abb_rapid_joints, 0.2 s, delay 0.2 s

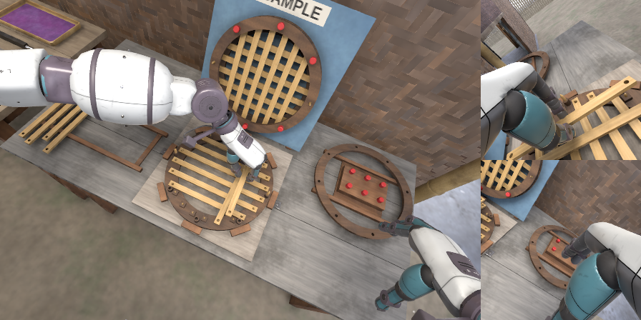R joints 139 84 -69 133 86 -89 48, 554 -360 276, 0 0 -100, 100 0 0, 119, tips 21 -14 152, 30 130 154, 6 130 155. L joints 142 36 -107 101 128 -46 -42, 701 -34 96, -1 -8 -100, 3 100 -8, 0, tips 30 -46 154, 29 -79 158, 7 -50 81. Torso joints 275. Base. Camera 386 -57 729, 48 7 -87, 37 -92 13
T_ROB_R: MoveAbsJ [139.1,84.4,-69.2,132.8,86.0,-89.1,48.0], vmax, fine, tool0;
T_ROB_R: g_MoveTo 119.0;
T_ROB_R: Set_thumb [21.3,-13.6,151.9];
T_ROB_R: Set_index [29.9,129.6,153.6];
T_ROB_R: Set_middle [5.8,130.3,154.5];
T_ROB_L: MoveAbsJ [141.8,36.2,-107.4,101.3,128.2,-45.8,-42.4], vmax, fine, tool0;
T_ROB_L: g_MoveTo 0.0;
T_ROB_L: Set_thumb [29.6,-46.1,153.8];
T_ROB_L: Set_index [29.3,-78.9,157.6];
T_ROB_L: Set_middle [7.3,-50.2,80.5];
Set_torso [275.0];
Set_base [0.0,0.0,0.0];

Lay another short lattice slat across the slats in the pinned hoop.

T_ROB_R: MoveAbsJ [138.7,84.7,-69.6,133.0,85.7,-88.6,48.0], vmax, fine, tool0;
T_ROB_R: Set_thumb [21.2,-13.5,151.9];
T_ROB_R: Set_index [30.0,129.5,153.6];
T_ROB_L: MoveAbsJ [139.0,33.7,-107.6,100.6,125.6,-42.8,-41.2], vmax, fine, tool0;
T_ROB_L: Set_thumb [30.4,-53.2,151.7];
T_ROB_L: Set_index [29.1,-71.4,155.9];
T_ROB_L: Set_middle [7.3,-50.3,80.5];
Set_torso [279.3];
Set_base [0.0,-0.1,0.0];
